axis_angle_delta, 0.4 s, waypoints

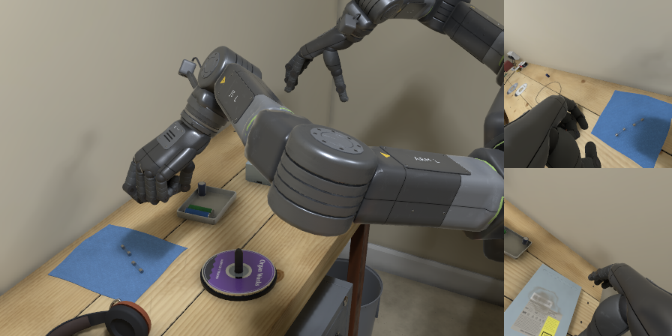R 479 -109 179, 0 0 -100, 100 0 0, 96, tips 15 -12 123, 21 106 124, 4 106 125, -13 107 122, -28 104 102. L 548 343 142, 9 -6 -99, -53 -85 1, 10, tips 18 -29 107, 18 -65 108, 6 -43 74, -10 -40 66, -21 -39 59. Camera 29 1051 664, 40 -79 -47, -89 -46 1

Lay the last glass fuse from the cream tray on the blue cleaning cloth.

right position: 0.0 0.0 0.0; rotation: 0.50 -0.85 0.18 0.1
left position: -0.8 -0.2 0.8; rotation: 0.05 1.00 -0.08 0.2; gripper: 1.0; thumb: 0.0 0.0 0.0; index: 0.0 0.1 0.0; middle: 0.0 0.0 0.0; ring: 0.0 0.0 0.0; little: 0.0 0.0 0.0
